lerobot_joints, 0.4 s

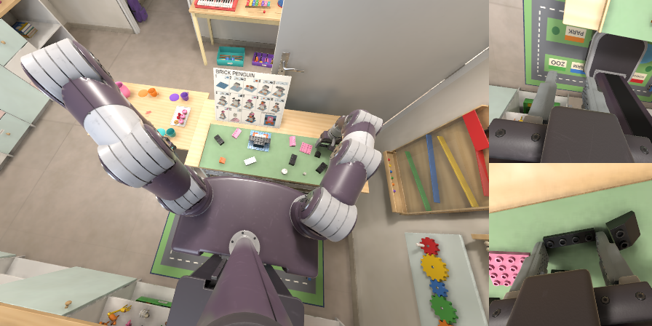R joints 23 81 12 52 0 35 -23, 516 -382 24, -1 0 -100, 0 -100 0, 64. L joints 49 13 40 117 0 10 -50, 232 388 209, 0 0 -100, 0 -100 0, 36. Torso joints 846. Base. Camera -2 9 898, 36 6 -93, 16 -99 0
{"right_j1.pos": 23.0, "right_j2.pos": 81.1, "right_j3.pos": 12.5, "right_j4.pos": 51.9, "right_j5.pos": 0.1, "right_j6.pos": 34.8, "right_j7.pos": -23.0, "right_grip.pos": 68, "left_j1.pos": 49.4, "left_j2.pos": 13.2, "left_j3.pos": 40.0, "left_j4.pos": 117.4, "left_j5.pos": -0.1, "left_j6.pos": 9.7, "left_j7.pos": -49.6, "left_grip.pos": 38, "t1.pos": 845.5, "forward.pos": 0.0, "left.pos": 0.0, "turn_left.pos": 0.0}

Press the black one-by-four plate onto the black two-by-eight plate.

{"right_j1.pos": 23.1, "right_j2.pos": 80.8, "right_j3.pos": 12.7, "right_j4.pos": 52.2, "right_j5.pos": 0.2, "right_j6.pos": 34.4, "right_j7.pos": -23.2, "right_grip.pos": 57, "left_j1.pos": 49.4, "left_j2.pos": 13.2, "left_j3.pos": 40.0, "left_j4.pos": 117.4, "left_j5.pos": -0.1, "left_j6.pos": 9.7, "left_j7.pos": -49.6, "left_grip.pos": 38, "t1.pos": 845.5, "forward.pos": 0.0, "left.pos": 0.0, "turn_left.pos": 0.0}
